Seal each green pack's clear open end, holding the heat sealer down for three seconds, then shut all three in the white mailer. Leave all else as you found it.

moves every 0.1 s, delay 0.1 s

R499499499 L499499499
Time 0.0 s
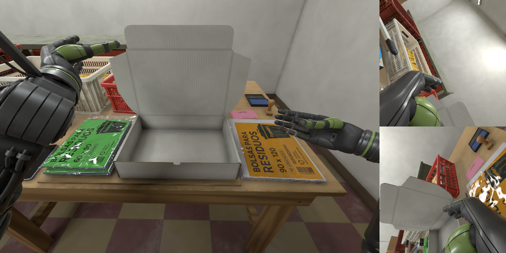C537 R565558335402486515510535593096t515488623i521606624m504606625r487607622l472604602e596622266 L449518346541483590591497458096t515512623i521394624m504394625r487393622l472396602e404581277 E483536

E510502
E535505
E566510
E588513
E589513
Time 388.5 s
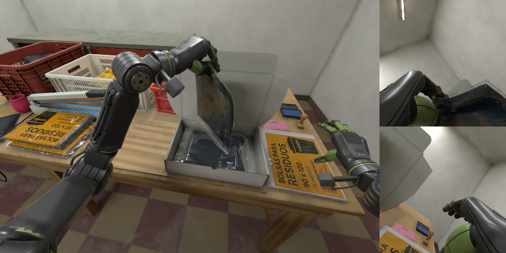C540 R606597341512568572511427567096t518488623i521605624m504606625r487607622l472603603e635567224 L518544359562562549452579462000t514461625i524452625m506449626r490457556l478458551e436595309 E510540

Ri500484501 L506500501500506499500
Rt499514500m500488500r500489500 L513502504501512499500
Rt500511499i500491499m500488500r500488500l500492503 L521503507502519498500
Rt500512500i500488500m500488500r500488500l500491503 L526504509501523497500
Rt500515500i500487500m500488500r500488500l500491502 L527505510501524497500
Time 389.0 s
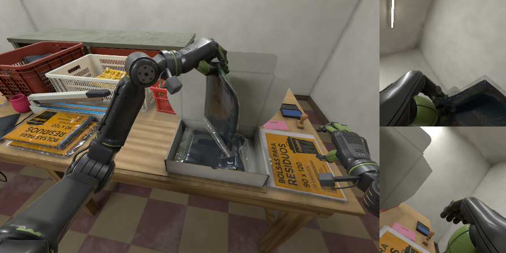C540 R606597341512568572511427567066t515506624i521586625m504587625r487590622l472593608e635567224 L526546362572560534446580474000t514461625i524452625m506449626r490457556l478458551e438593310 E510540

Rt500514500i500488500m500488500r500488500l500486501 L529506508501525497500
Rt500511500i500495500m500489500r500488500l500488500 L531509506501525498500e533481509
Rt500507500i500495500m500495500r500493500l500489500 L531513504502523498500e535478508
Rt500501500i500497500m500496500r500495500l500496500 L530519500501522499500e539478505
Rt500502500r500497500l500497500 L526525497501518500500
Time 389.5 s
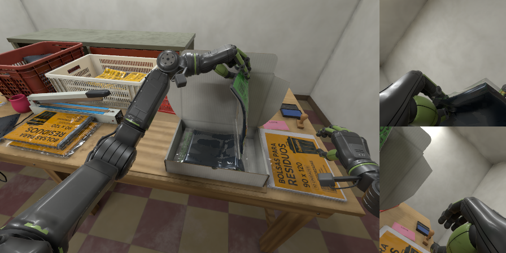C541 R606597340512568572511427567035t515522624i521572625m504572625r487574622l472575609e635567223 L543552365582557500443582500000t514461625i524452625m506449626r490457556l478458551e453584314 E510540

Rt500502500 L521530496501513501500
Rt500499500m500501500 L509532498500508502500e510494499
Rt500503500i500497500m500499500 L495534500500503503500e496504500
Rt500501500i500499500m500499500 L481535503501500504500
Rt500501500m500499500 L472533504501500505500
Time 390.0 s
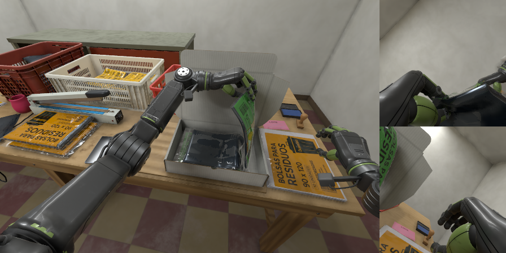C541 R606597340512568572511427567031t515523624i521569625m504570625r487571622l472573609e635567223 L548570364579560486441580510000t514462625i524452625m506449626r490457556l478458551e462580315 E510540

Ri500501500 L467532505501500506500
R500499499i500501500 L465532505502500507500
L464532506502500508500
L464532506501500508500
L466532505501500509500
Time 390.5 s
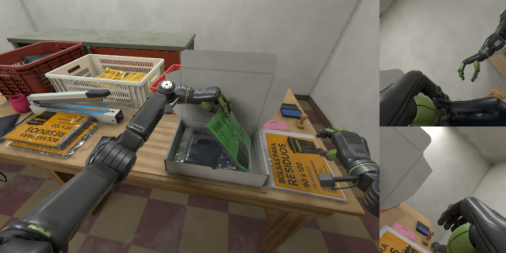C541 R606597340512568572511427567031t515524624i521570625m504570625r487571622l472573609e635567223 L531588367571569488432572512000t514462625i524452625m506449626r490457556l478458551e452587313 E510540

L468532505502500510500
L470530505502500511500
L473530504502500512500
L476528503503500513500
L478527503503500515500
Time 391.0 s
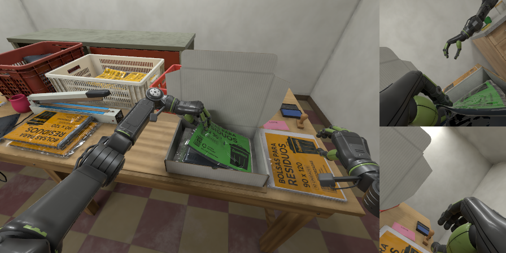C541 R606597340512568572511427567031t515524624i521570625m504570625r487571622l472573609e635567223 L514607370556582490419557514000t514462625i524452625m506449626r490457556l478458551e444589313 E510540

L482525503503500516500
L488522501503500517500
L492517500503500516500
L496510500503500512500
L498505500502500507500
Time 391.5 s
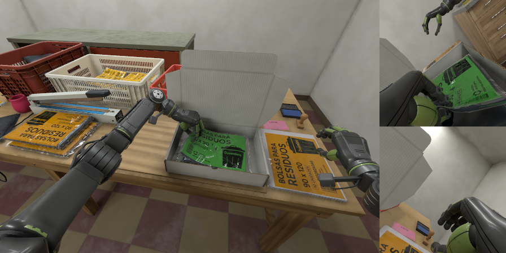C541 R606597340512568572511427567031t515524624i521570625m504570625r487571622l472573609e635567223 L506620371530595495406530516000t514462625i524452625m506448626r490457556l478458551e442587313 E510540

hold
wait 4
R498498499
hold
hold
hold
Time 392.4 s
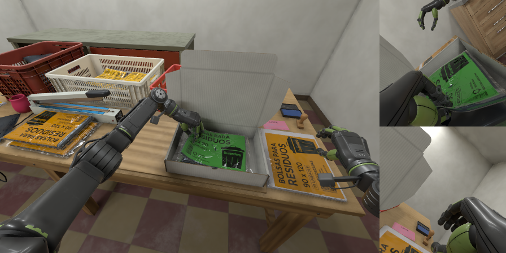C541 R606597340512568572511427567031t515524624i521570625m504570625r487571622l472573609e635567223 L506621372526597496405526517000t514463625i524452625m506448626r490457556l478458551e443586313 E510540

hold
hold
hold
hold
hold
R494495501500500498500 Lm500506497
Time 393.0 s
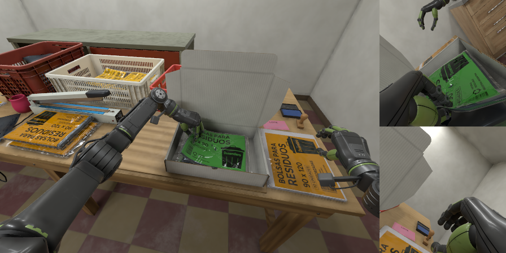C541 R606597340512568572511427567031t515524624i521570625m504570625r487571622l472573609e635567223 L506621372526596496405526517000t514463625i524452625m506448626r490457556l478458551e443586313 E510540

R488490504500500495500 Lt501495498i500497501m501497499r500501502l500500501
R480483509501499492500 Lt501511500i502482502m501483500r500501504l501501503
R472477512501499489500 L498498499t500521500i501473501m500476500r500502508l501502507
R465471516501499485500 Lt500524500i500476500m500478501r500501505l500502504
R460466518501499483500 Lt500520499i498484499m500487500
